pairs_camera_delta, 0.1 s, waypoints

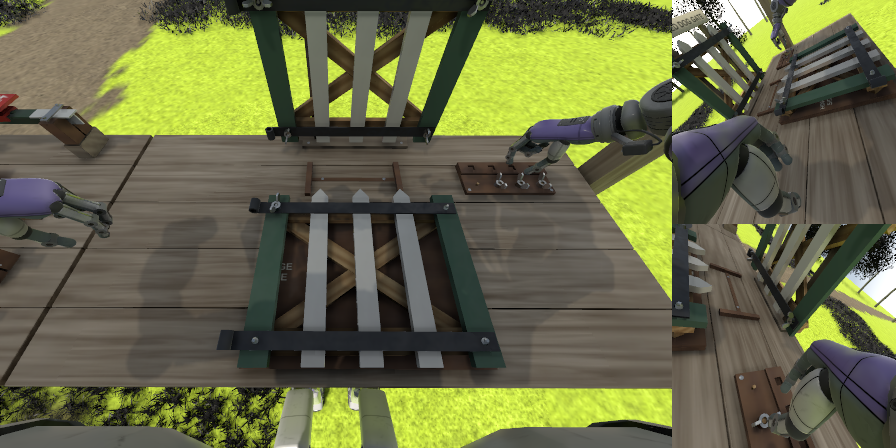R 454 -146 552, 0 49 87, -69 -63 35, 17, tips 15 25 124, 15 70 125, 7 43 74, -10 40 66. L -429 18 381, 0 50 87, -87 43 -25, 36, tips 15 -21 124, 24 -72 126, 6 -72 125, -10 -40 66. Base. Head 0 60. Camera 1331, 0 -50 -87

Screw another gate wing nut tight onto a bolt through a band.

R: position x=+9 y=+21 z=+39 rotation rx=-0.1 ry=+0.3 rz=-0.4 grip=-1 thumb thumb_x=+1 thumb_y=+0 thumb_z=+0 middle middle_x=+0 middle_y=+0 middle_z=+0 ring ring_x=+0 ring_y=+0 ring_z=+0 | L: position x=+0 y=-1 z=+0 rotation rx=-0.1 ry=-0.2 rz=+0.0 grip=+1 thumb thumb_x=+0 thumb_y=+0 thumb_z=+0 index index_x=+0 index_y=-1 index_z=+0 ring ring_x=+0 ring_y=-1 ring_z=-1 | base forward=+0 left=+1 turn_left=+0.0 | head pan=+0.0 tilt=-0.2
